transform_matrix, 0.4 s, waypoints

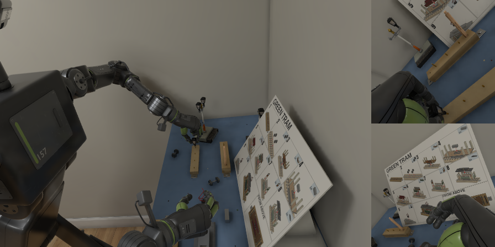R 462 -7 130, -5 94 -35, 100 5 0, 30, tips 15 24 124, 24 69 125, 6 69 126, -10 40 66, -21 39 59. L 400 381 52, 5 19 -98, -100 -7 -7, 5, tips 15 -30 124, 16 -56 125, 7 -44 72, -10 -40 64, -21 -39 58. Base. Camera 571 -480 635, -20 85 -49, 98 14 -14
right matrix: -0.016 0.999 -0.045 0.462 0.349 0.048 0.936 -0.007 0.937 -0.001 -0.350 0.130; gripper: 0.030; thumb: 0.015 0.024 0.124; index: 0.024 0.069 0.125; middle: 0.006 0.069 0.126; ring: -0.010 0.040 0.066; little: -0.021 0.039 0.059
left matrix: 0.082 -0.995 0.055 0.400 -0.980 -0.071 0.187 0.381 -0.182 -0.069 -0.981 0.052; gripper: 0.005; thumb: 0.015 -0.030 0.124; index: 0.016 -0.056 0.125; middle: 0.007 -0.044 0.072; ring: -0.010 -0.040 0.064; little: -0.021 -0.039 0.058
base: 0.000 0.000 0.000

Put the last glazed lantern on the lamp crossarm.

right matrix: -0.016 0.999 -0.045 0.462 0.349 0.048 0.936 -0.008 0.937 -0.001 -0.349 0.130; ring: -0.010 0.040 0.065
left matrix: 0.078 -0.995 0.055 0.445 -0.980 -0.067 0.186 0.390 -0.182 -0.069 -0.981 0.102; gripper: 0.000; thumb: 0.016 -0.039 0.122; index: 0.017 -0.048 0.124; middle: 0.007 -0.044 0.068; ring: -0.010 -0.040 0.061; little: -0.020 -0.040 0.056
